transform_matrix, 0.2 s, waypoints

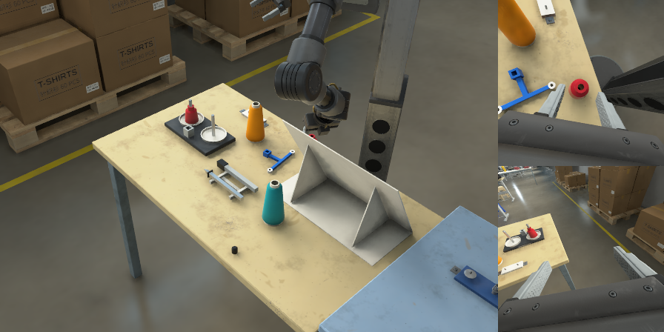R 461 -277 252, 69 58 -42, 67 -73 10, 110. L 94 264 97, 27 -46 -84, -86 -51 0, 55. Camera -158 1782 1211, 23 -73 -64, -95 -31 1
right matrix: 0.249 0.675 0.695 0.461 0.358 -0.731 0.582 -0.277 0.900 0.104 -0.423 0.252; gripper: 0.110
left matrix: 0.433 -0.859 0.274 0.094 -0.725 -0.512 -0.460 0.264 0.535 0.001 -0.845 0.097; gripper: 0.055

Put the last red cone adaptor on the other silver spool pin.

right matrix: 0.248 0.676 0.694 0.462 0.358 -0.729 0.583 -0.277 0.900 0.103 -0.423 0.251
left matrix: 0.433 -0.859 0.272 0.102 -0.726 -0.512 -0.459 0.251 0.534 0.001 -0.846 0.064
